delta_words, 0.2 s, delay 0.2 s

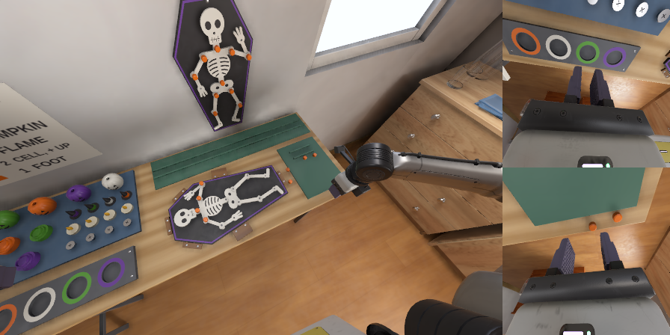R 303 529 214, 0 100 0, 92 0 40, 44. L -519 412 -35, 0 100 0, 91 0 41, 18. Camera 590, 0 87 49, 100 0 0

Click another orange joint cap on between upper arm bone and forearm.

R right 13 down 15 away 2 tipaway 0 L left 1 tipaway 0
